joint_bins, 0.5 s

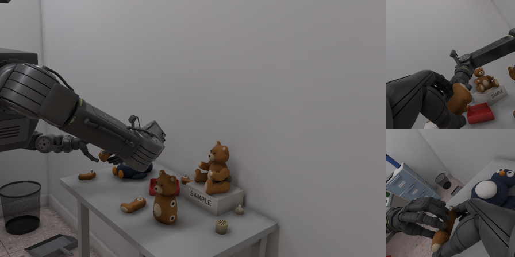R joints 55 16 -67 66 107 -67 25, 470 71 129, -79 49 -36, 61 62 -50, 81, tips 13 -4 105, 18 90 104, 2 88 105, -11 82 102, -23 82 89. L joints 8 50 -45 113 51 8 11, 457 80 136, 41 -72 -56, -63 22 -74, 52, tips 13 -7 104, 18 -71 105, 3 -72 105, -10 -72 102, -23 -74 91. Torso joints 751. Base. Camera -274 -940 562, 75 61 -25, 65 -76 6

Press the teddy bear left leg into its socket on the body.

116 164 127 177 115 144 145 208 128 128 128 128 128 128 128 128 128 128 128 128 128 128 128 152 174 115 151 152 126 178 166 128 128 128 128 128 128 128 128 128 128 128 128 128 128 128 128 128 128 128
